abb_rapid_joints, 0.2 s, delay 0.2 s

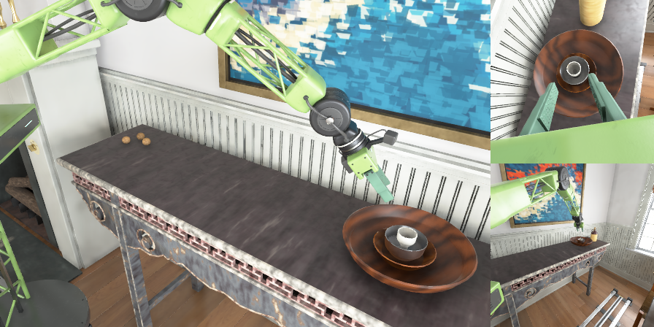R joints 16 63 65 0 14 -1, 1194 -317 197, 60 -17 -78, -27 -96 0, 55. Torso joints 816. Base. Camera 811 -1042 688, 6 87 -48, 100 -7 -1
MoveAbsJ [15.6,62.8,65.0,0.4,13.6,-0.6], vmax, fine, tool0;
g_MoveTo 54.8;
Set_torso [815.6];
Set_base [0.0,0.0,0.0];

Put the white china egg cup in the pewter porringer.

Stop;
